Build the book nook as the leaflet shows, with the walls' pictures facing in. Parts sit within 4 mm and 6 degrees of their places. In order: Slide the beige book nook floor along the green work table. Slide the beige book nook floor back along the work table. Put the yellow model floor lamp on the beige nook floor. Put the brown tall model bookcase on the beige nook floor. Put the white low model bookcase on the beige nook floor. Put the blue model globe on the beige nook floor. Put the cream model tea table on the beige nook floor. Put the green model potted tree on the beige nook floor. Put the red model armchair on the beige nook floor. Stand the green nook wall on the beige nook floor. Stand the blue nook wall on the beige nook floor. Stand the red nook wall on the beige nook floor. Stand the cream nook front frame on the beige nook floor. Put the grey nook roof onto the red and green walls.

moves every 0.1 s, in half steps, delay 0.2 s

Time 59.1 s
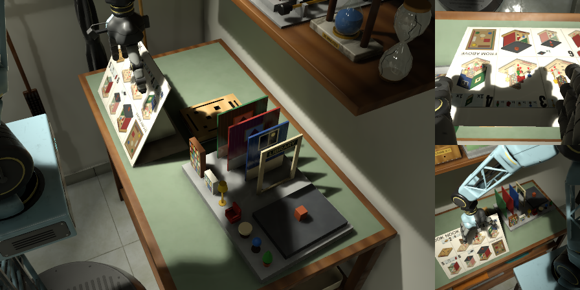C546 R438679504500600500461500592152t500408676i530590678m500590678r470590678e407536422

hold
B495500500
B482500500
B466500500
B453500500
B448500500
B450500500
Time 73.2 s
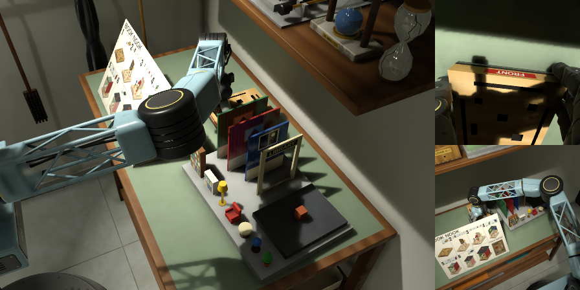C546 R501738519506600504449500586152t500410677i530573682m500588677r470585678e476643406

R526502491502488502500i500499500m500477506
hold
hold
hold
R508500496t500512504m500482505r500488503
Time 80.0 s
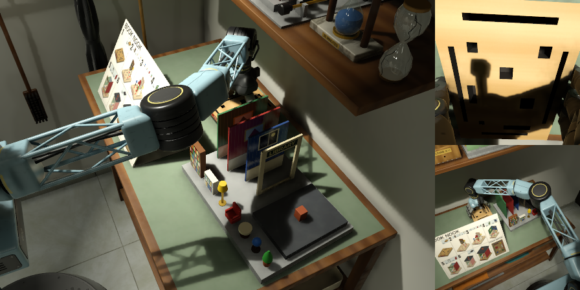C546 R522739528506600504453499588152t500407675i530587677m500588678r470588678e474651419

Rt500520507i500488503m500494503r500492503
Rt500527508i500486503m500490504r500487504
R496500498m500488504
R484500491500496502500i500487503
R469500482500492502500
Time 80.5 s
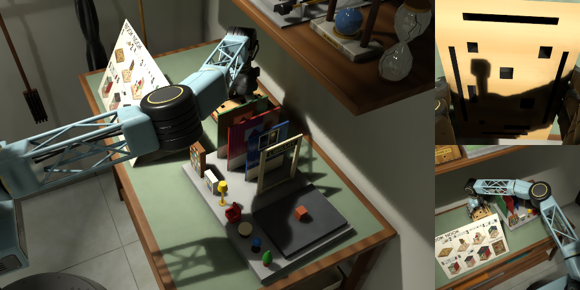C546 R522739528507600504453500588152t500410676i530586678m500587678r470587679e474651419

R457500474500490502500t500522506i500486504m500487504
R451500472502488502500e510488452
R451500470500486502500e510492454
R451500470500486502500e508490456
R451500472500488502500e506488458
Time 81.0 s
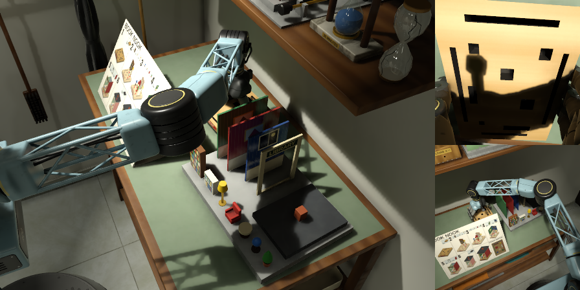C546 R515739523506600505447499585152t500410676i530587677m500587678r470587679e476648413

R457500474500490500500i500484504
R471500485
R484500491500496502500
hold
hold
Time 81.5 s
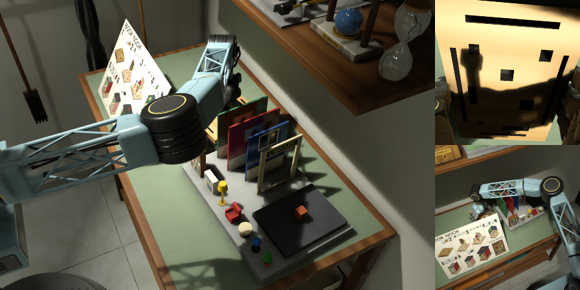C546 R507739518506600505441499581152t500410676i530586677m500586678r470586679e477645405

R496498498t500517505i500489503m500491503r500492502
Rt500506502i500496501m500497501r500497501
Rt500499500i500501500m500501500r500501500
R498496498
Ri500501500m500501500r500501500
Rt500500501
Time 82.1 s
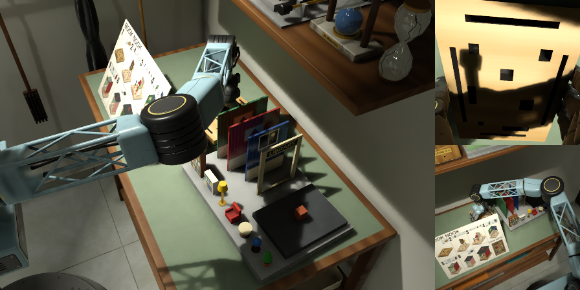C546 R506739518505600505440499580152t500407675i530588677m500588678r470587678e477645404

Rt500498500i500503501m500503500r500503500
R500496500t500494497i500507498m500507497r500507497
R500478500t500494497i500507498
R500458500t500497498i500504498m500504498
R498446500e496478496
R500452500t500501500
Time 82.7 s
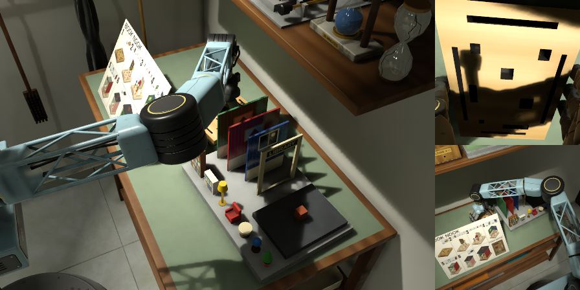C546 R506737518505600505440499580152t500403673i530594676m500594676r470593676e477644404

R500472500
Ri500499500
hold
hold
Ri500501500r500501500
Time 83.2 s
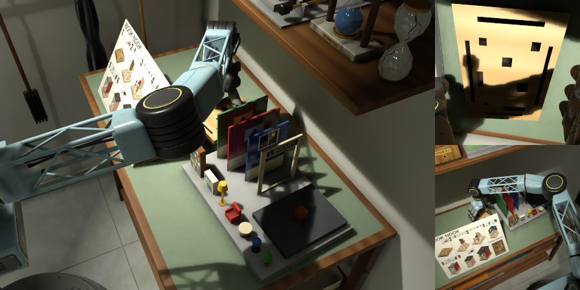C546 R506727518505600505440499580152t500402673i530595675m500596675r470595675e476640403

Rt500501501i500505498m500499501r500505498
Rt500502502i500515493m500497502r500513493
Rt500504502i500518490m500496502r500517490
Rt500505502i500520487m500496502r500520487
Ri500515489r500515490
Ri500511491m500498501r500509493
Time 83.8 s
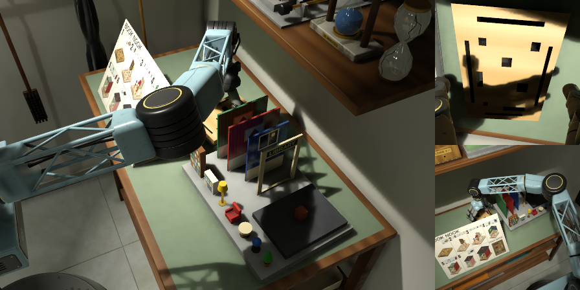C546 R506727518505600505440499580152t500405674i530611667m500593677r470609668e476640403

Rt500500501r500507495
hold
R500494500500498498500t500503500m500498500
R502474494503492490500t500507500m500494500
R503450484507484482500t500509500m500492500
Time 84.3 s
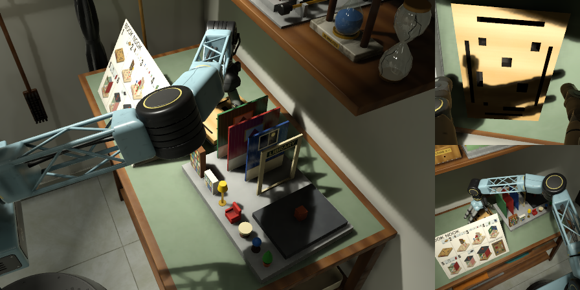C546 R506727518505600505440499580152t500407676i530624657m500590678r470625657e476639403

R501432476509478476500t500510500m500490500e493448444
R501424474507478472500t500510500m500490500e487440439
R499420472507478470500t500509500m500490500e481432439
R498416466505476470500t500507500m500490500e477430435
R496414456504476470500t500506499m500489499e472430428
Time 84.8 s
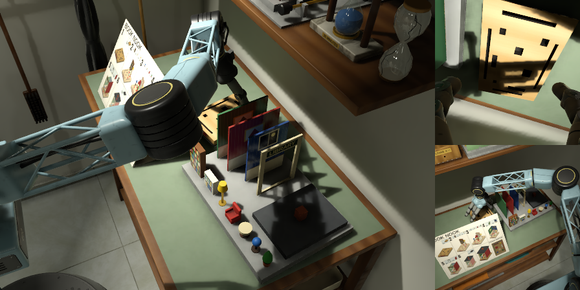C546 R507713513523597513429507570132t500421676i530625657m500576678r470625657e474629393

R497414450504478470500t500506499m500489499e466430422
R499414438503480474500t500507499m500489500e462434414
R506418424501482478500t500508500m500489501e461442408
R514432413499486486500t500508500m500489501e463458404
R521444405496488494500t500509500m500488500e465474402
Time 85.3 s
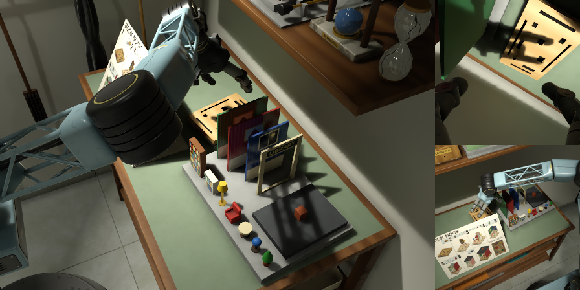C546 R507690500543587523420525555106t500431676i530625657m500560678r470625657e466610374

R521454399496490500500t500509500m500489500e467486402
R517464395494490506500t500509500m500489500e469496402
R507476392493490512500t500509500m500495500e471506404
R500488390493490516500t500509500m500495500e471516406
R492500387493490518500t500509500m500496500e473524409
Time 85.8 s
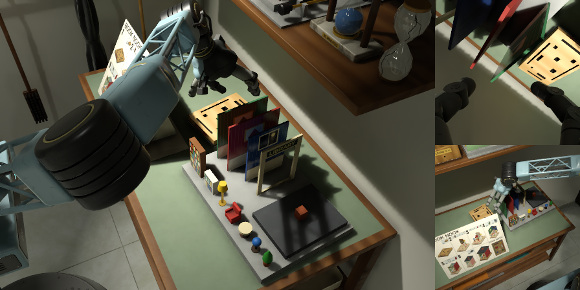C546 R511677475543587525415529545078t500442676i530625657m500544678r470625657e457603348

R488510389493490520500t500510500e474530415
R483524393493490524500t500511500e478538421
R481540397493490526500t500504499i500498502m500491498r500498501e482546427
R481554405495490526500t500501500i500500501m500499500r500499500e487554435
R482568413495490526500t500502500m500501500r500501499e493558444
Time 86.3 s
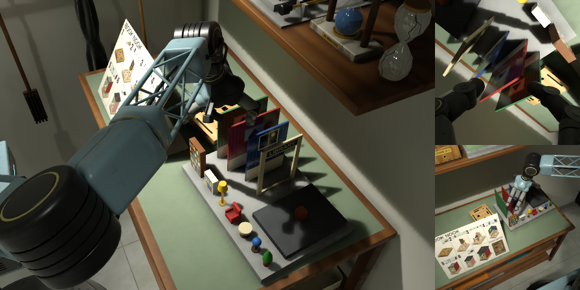C546 R508679446525594524408516535060t500456676i530625657m500539678r470625657e449610324

R488580427495490526500t500503500e502562458
R493584442495490522500e508562470
R496576464497494516500
R497560482497496510500
R498532494t500501500
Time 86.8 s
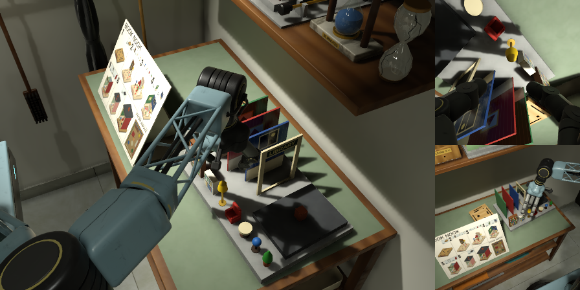C546 R504698427504598522403498526057t500458676i530624657m500538678r470625656e447625309

R500512498
hold
hold
hold
R498512502t500503500m500497500
R496524506500502500500t500505500m500495500
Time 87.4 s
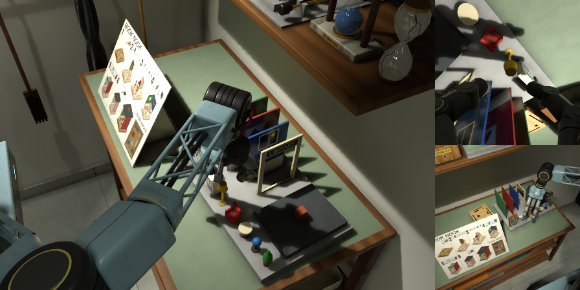C546 R504704425501598521403496525056t500459676i530624657m500538678r470625656e448629308

R494534508m500495500e508520498
R494538506t500505500m500495500
R496540504502502500500t500505500m500495500
R496538504t500505500m500495500
R496534502t500505500m500495500
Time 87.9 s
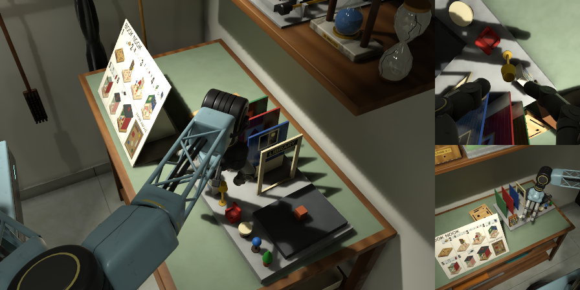C546 R503711426501598521403496526045t500464676i530624657m500533678r470625656e450633308

R498526502t500505500m500495500
R498518500t500505500m500495500
R500512500t500505500m500495500
Rt500505500m500495500
Rt500505500m500495500
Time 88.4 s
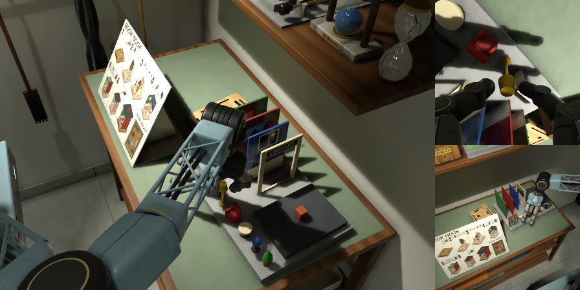C546 R502718427501598522404495526032t500470676i530624657m500526678r470625656e451635308

Rt500505500m500495500
Rt500500501m500499500
Rt500503499i500499501m500495498r500498502
Rt500506498i500495505m500490496r500493506
Rt500509497i500493506m500487495r500493506
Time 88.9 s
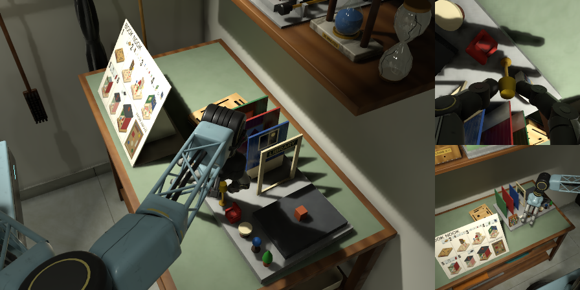C546 R502719427501598522404495526023t500475676i530624657m500521679r470625656e451636308

Rt500508497i500491507r500492506
R500498500t500509497i500491507m500487496r500492506e500506498
R500486500i500494504r500492506e498498498
R500472500i500497502r500492505e496490500
R498458500r500492505e494480502
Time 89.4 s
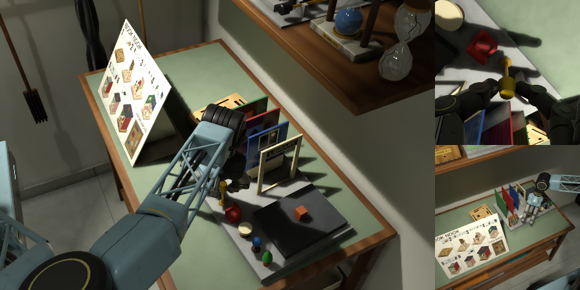C546 R502718427501598522404495526021t500476676i530612668m500520678r470616664e451636308

R498450504r500492505e494478502
R495432512502502500500r500492505e492468504
R493418522504502498500i500502498r500492505e490462507
R488406533506504496500e489458511
R486404545508504496500e493460516
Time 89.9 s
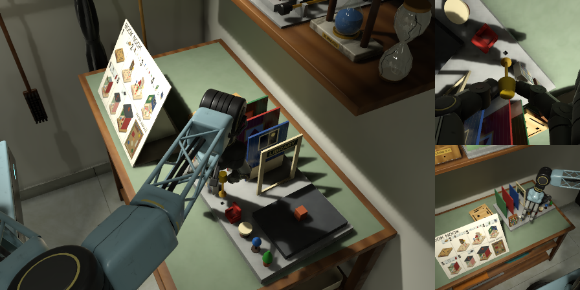C546 R501705428502597523404495527020t500476676i530606672m500520678r470602673e449629309

R485406555510504495500e497462518
R485410561512506495500e499464522
R487416567514506495500e503468526
R492424574514506495500e506470532
R502434582514506493500e514474539
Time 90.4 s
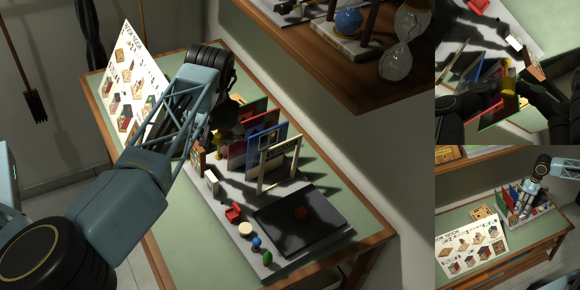C546 R498682440507595530405497531020t500476676i530602674m500520678r470598676e448620313

R509444591516506491500e520480545
R521462595517506489500e526488549
R531484596517506487500e529496554
R537510596515504487500e533504556
R535534592513502487500e535510556
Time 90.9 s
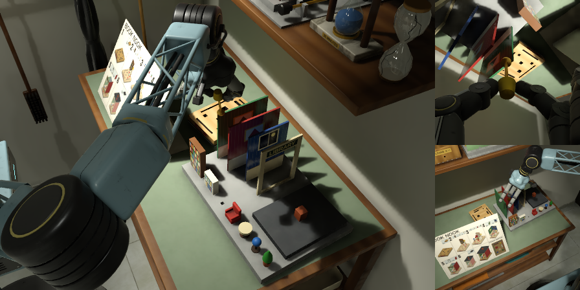C546 R500666465516589542407500536020t500476676i530602674m500520678r470598676e453613328

R528560584507500486500e535516556
R520576575503498488500e535522556
R516584571498494492500e539528564
R519586567492492496500e542532574
R525584569486490501500e546540590
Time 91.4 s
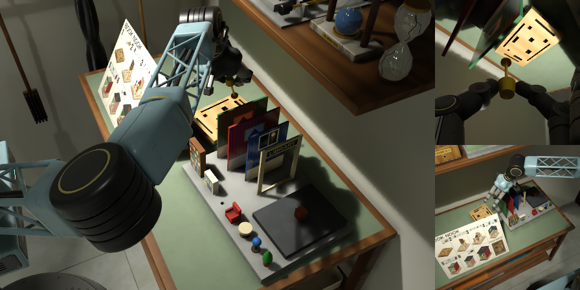C546 R508676485525585547407506537020t500476676i530602674m500520678r470598676e461616340

R532578574482488507500
R538570576479488513500
R540560576477486517500
R540554572477486517500e527552636
R541550570477488517500e519556641
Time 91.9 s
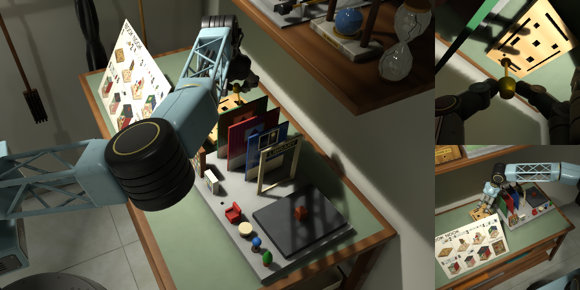C546 R515696504517591538404506527020t500476676i530602674m500520678r470598676e472626366

R533548556481490513500e510550621
R522544541486492509500e501540590
R511532521
R506514506498500500500
hold
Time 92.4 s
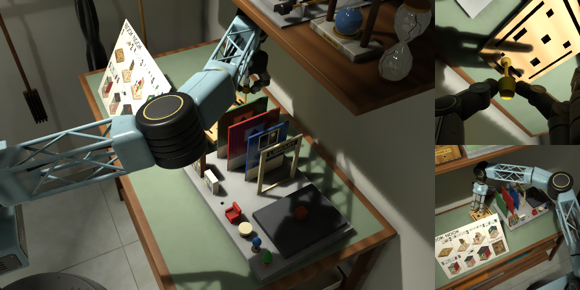C546 R523710520499598522401495515020t500476676i530602674m500520678r470598676e477641400

hold
hold
R502502498
R504504494
R504508494
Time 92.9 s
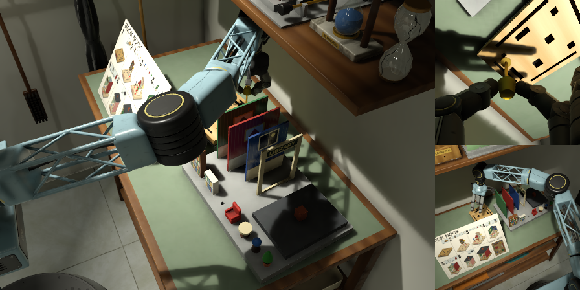C546 R524711521499598522401496516020t500476676i530602674m500520678r470598676e477641400

R502510496
R502512498
R500514498
R500512500
R500512500
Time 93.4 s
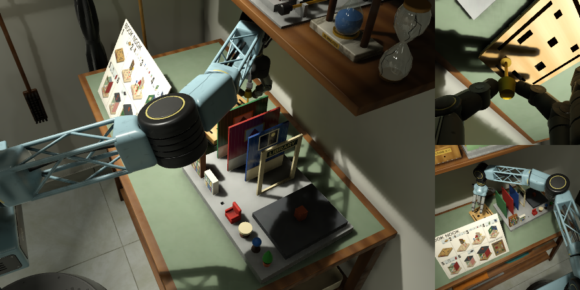C546 R525714520499598522401496516020t500476676i530602674m500520678r470598676e477642399

R500512500
R500512500
R500506500
R500502500
hold
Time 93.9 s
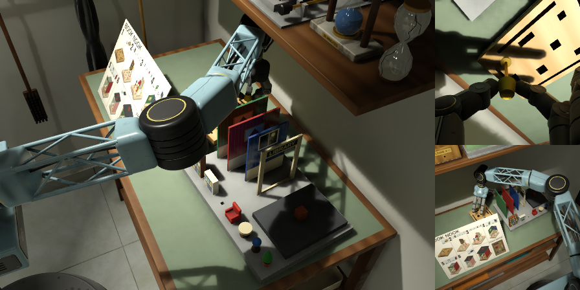C546 R525717520499598522401496516020t500476676i530602674m500520678r470598676e477643399

hold
Rt500504499i500503498m500494498
R500498500t500499500i500501500m500499500
Rm500501500
Rt500499500
Rm500501500
Rt500499500m500501500r500502499
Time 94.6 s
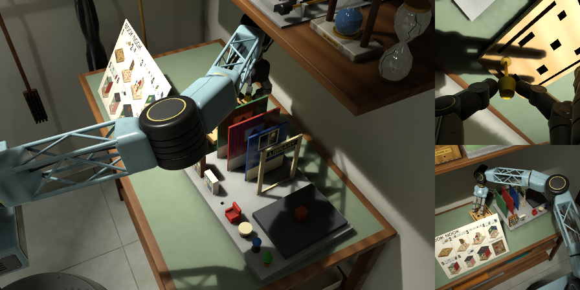C546 R525717520499598522401496516023t500474676i530602674m500521678r470598676e477643399

Rt500495500i500505497m500506500r500506497
Rt500493500i500513491m500508500r500514491
Rt500495500i500511493m500506500r500518488
R500486500t500498500i500514490r500517488
R500462500i500511491r500513490e498488502
R494444492500496500500i500509492r500508493
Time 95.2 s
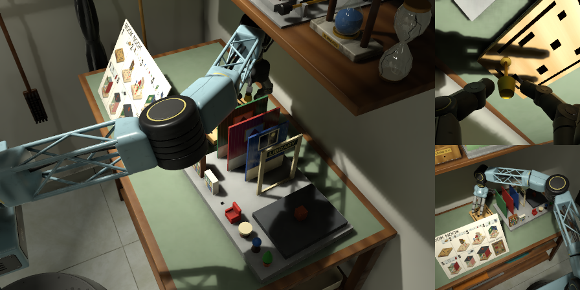C546 R525717520499598522401496516037t500469676i530614666m500529678r470613666e477643399

R487444479500488498500i500505496
R478454463502478496500i500505496
R469470446502470492500i500505496e502482428
R463482438504464492500r500501499
R461488436504462492500
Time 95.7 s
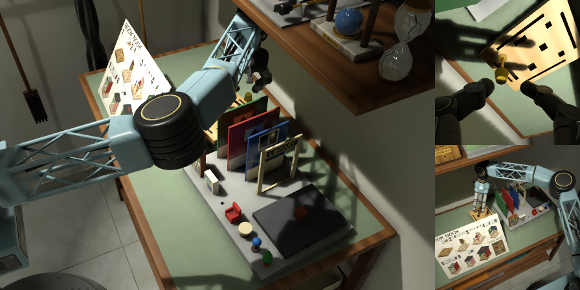C546 R521705514499597522400498505037t500469676i530622659m500529678r470624657e476637394

R459488436504464494500
R457488434502464494500e494500418
R455486432502464494500e492504418
R452488429504462492500e488504413
R444484429504464494500e484500411
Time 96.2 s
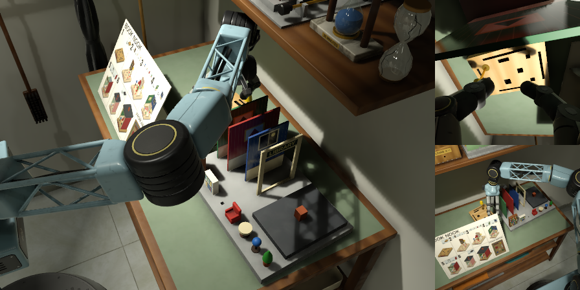C546 R511701497499597526404507472037t500469676i530625657m500529678r470625657e476635372

R434480427502468496500e480498413
R423476430502474500500e478496419
R415474436502482504500e476494427
R419478432499492510500e474494429
R430486422497498514500e472502426
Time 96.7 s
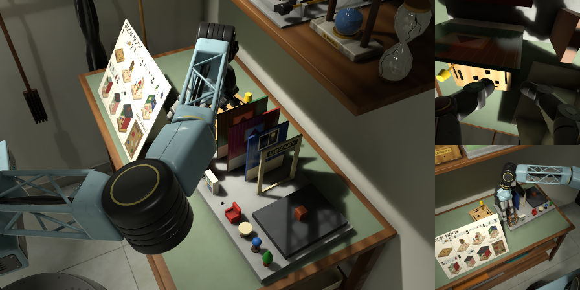C546 R494696479497596529416513447037t500469676i530625657m500529678r470625657e471634348

R458504418497504518500
R492528421495506522500
R517544443495506522500
R523550473495504518500
R518538493e512530507
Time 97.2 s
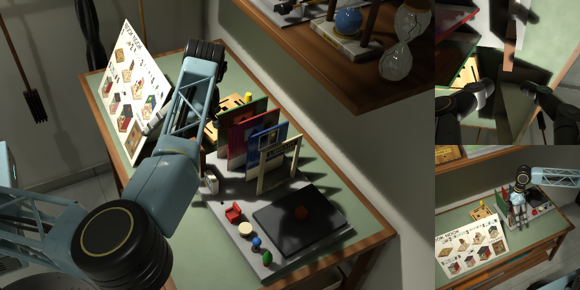C546 R482697459485595527415501448037t500469676i530625657m500529678r470625657e464635330

R508520502498502504500
R502504500
hold
hold
hold
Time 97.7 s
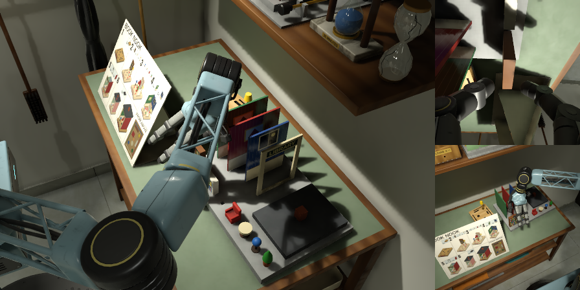C546 R485704457479594526414495449037t500469676i530625657m500529678r470625657e466642329

R498512500t500504500m500496500
R498524500t500506500m500494500
R498534498
R498534498t500506500m500494500
R498528498t500506500m500494500
R500520500t500506500m500494500
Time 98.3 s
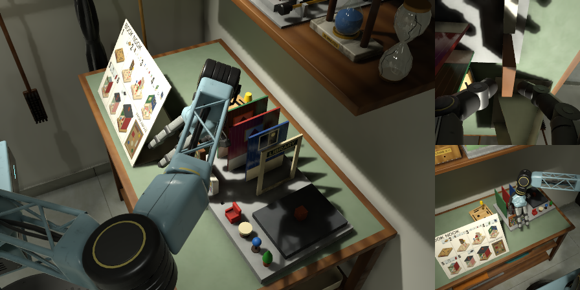C546 R485709457479594526414495449027t500474676i530625657m500524678r470625657e466643329

Rt500506500m500494500
Rt500505500m500494500
Rt500503499m500496498
Rt500508496i500496503m500487494r500496504
Rt500513494i500493506m500479490r500493506
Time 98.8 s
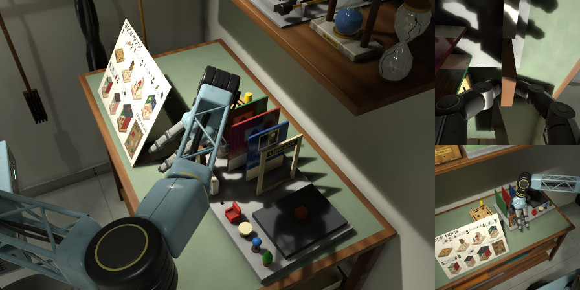C546 R485712457479594526414495449015t500480677i530625657m500518679r470625657e466645328

Rt500515493i500493506m500477489r500493506
Ri500492506m500477490r500492506
Rt500514494i500492506r500492506
R500498500i500492506r500492506
R500486500i500492505r500492505e500504498
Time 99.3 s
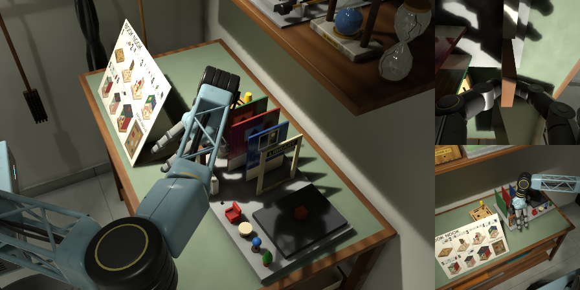C546 R485712457479594526414495449012t500481675i530615665m500517678r470616664e466645328

R498470500i500492505r500492505
R494460498502498500500i500493504r500492505
R486454499504496496500i500493504r500492505
R471448517508490490500i500494503r500493504
R464448540511484487500e500482508
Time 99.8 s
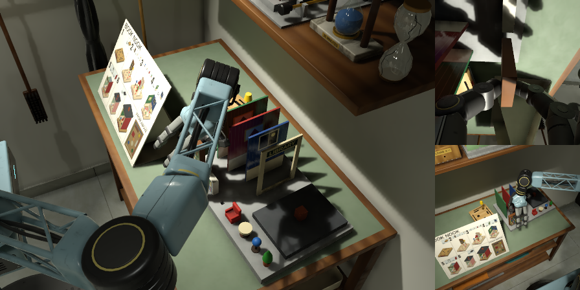C546 R484706457479594526414496448012t500481675i530604672m500517678r470604672e466644328

R486464569511480487500i500496502e520494545
R519484591507480488500e536506576
R549502597505482490500i500496501r500498500
R563514591502486492500
R568516588500492494500i500498501r500498501e533512598
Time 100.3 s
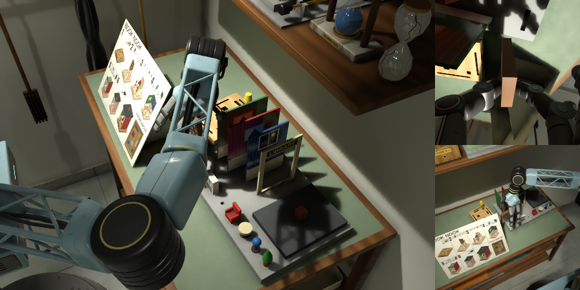C546 R483697473485594530423509436012t500481675i530597675m500517678r470598675e468640336

R565512593e529510602
R553506601498502500500e525508609
R543502604496504502500e520504621
R537502608496506504500e514506623
R535504608496508506500e508510625
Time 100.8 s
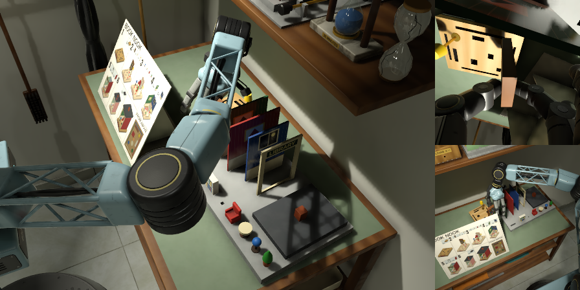C546 R498700497485595529427509432012t500481675i530595677m500517678r470596676e477643363

R537510606498510508500
R541512604498510508500
R548512587498508508500
R555510569496508508500
R556512545496508506500e483520591
